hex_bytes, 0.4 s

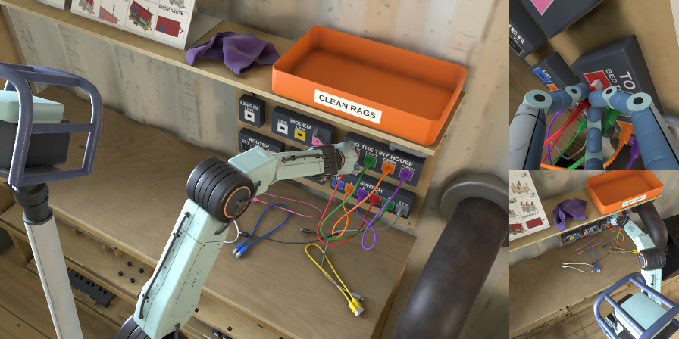R 271 1007 1081, 44 59 68, 88 -41 -21, 5, tips 0 -15 146, 2 1 140, -12 7 146. Base. Camera 1298, 0 70 72, 100 0 0

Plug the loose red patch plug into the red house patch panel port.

814806829800800800FFF8007BE82884281A8307A884F84E800800800
